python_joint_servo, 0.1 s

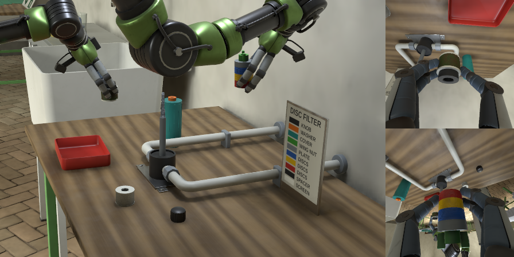R joints 5 27 81 49 -99 148, 585 -146 277, -37 32 -87, -64 -77 0, 37, tips 0 -26 145, 12 27 147, -12 27 146. L joints -21 -28 131 -42 -77 -77, 401 175 213, 48 -18 -86, 33 94 -1, 35, tips 0 26 145, 12 -27 146, -12 -26 146. Torso joints 733. Base. Camera -310 -1112 594, 58 75 -32, 80 -60 3
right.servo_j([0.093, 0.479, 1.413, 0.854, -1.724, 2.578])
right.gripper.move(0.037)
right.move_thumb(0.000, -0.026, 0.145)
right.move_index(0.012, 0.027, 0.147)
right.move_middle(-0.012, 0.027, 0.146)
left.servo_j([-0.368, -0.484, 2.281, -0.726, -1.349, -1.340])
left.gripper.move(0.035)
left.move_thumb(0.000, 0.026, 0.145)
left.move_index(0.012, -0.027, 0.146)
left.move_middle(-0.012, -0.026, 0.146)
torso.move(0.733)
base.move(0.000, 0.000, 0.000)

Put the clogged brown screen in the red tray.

right.servo_j([0.093, 0.479, 1.412, 0.854, -1.724, 2.578])
right.gripper.move(0.021)
right.move_thumb(0.000, -0.012, 0.141)
right.move_index(0.012, 0.014, 0.143)
right.move_middle(-0.012, 0.016, 0.143)
left.servo_j([-0.351, -0.508, 2.186, -0.803, -1.408, -1.131])
left.gripper.move(0.020)
left.move_thumb(0.000, 0.011, 0.141)
left.move_index(0.012, -0.014, 0.143)
left.move_middle(-0.012, -0.016, 0.143)
